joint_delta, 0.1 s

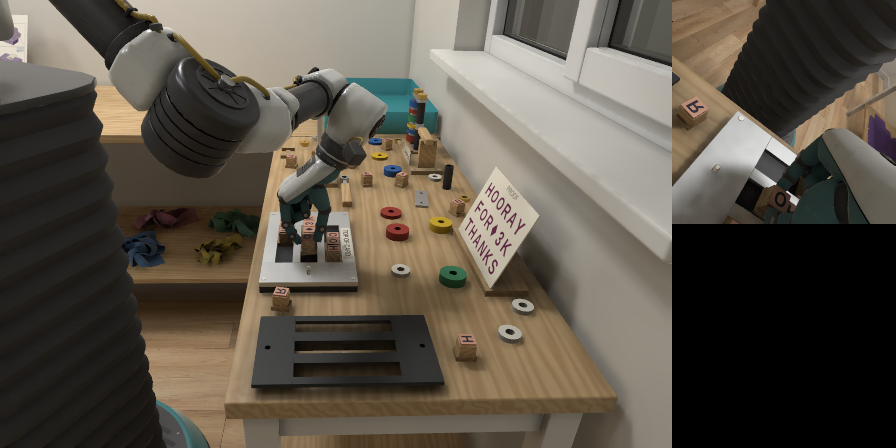R joints -8 52 99 79 -100 -112, 263 -423 54, 6 -10 -99, -52 85 -11, 8, tips 15 31 124, 15 63 125, 7 45 63, -10 43 56, -22 42 51. Torso joints 417. Base. Camera -384 -811 473, 79 41 -46, 47 -88 2

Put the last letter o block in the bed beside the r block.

R498493501490503499492t502515496i502485495m500500500r500499500l501499500 B500500500
